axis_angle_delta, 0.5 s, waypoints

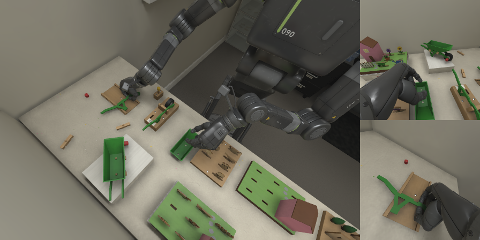R 313 -501 785, 21 3 -98, -17 -98 -7, 2, tips 18 34 106, 19 57 108, 7 45 64, -10 42 58, -21 41 52. L 389 -150 917, 1 -56 -83, -100 -1 0, 13, tips 15 -27 124, 16 -67 126, 6 -43 75, -10 -40 66, -21 -39 60. Base. Camera 649 -136 1457, -47 -13 -87, -48 87 13

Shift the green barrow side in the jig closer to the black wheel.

right position: 0.0 -0.1 0.1; gripper: 1.5; thumb: 0.0 -1.0 0.1; index: -0.2 1.1 0.0; middle: 0.0 -0.1 0.4; ring: 0.0 0.0 0.2; little: 0.0 -0.1 0.2
left position: 0.0 0.0 0.0; thumb: 0.0 0.0 0.0; index: 0.0 0.0 0.0; middle: 0.0 0.0 0.0; ring: 0.0 0.0 0.1
base: 0.0 0.0 -0.1
